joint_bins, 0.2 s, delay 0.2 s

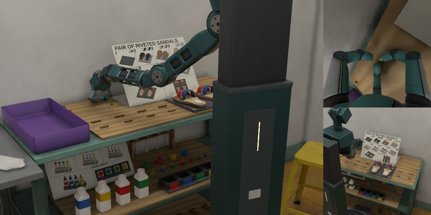R joints -37 44 48 -46 -30 -130, 669 365 26, 50 13 -86, -83 -22 -51, 22, tips 0 -19 136, 16 10 136, -16 10 137. Torso joints 585. Base. Camera -1265 717 636, 89 -32 -32, -34 -94 -1

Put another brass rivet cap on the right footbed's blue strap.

128 129 125 125 129 131 38 128 128 128 128 128 128 128 128 128 128 128 128 128
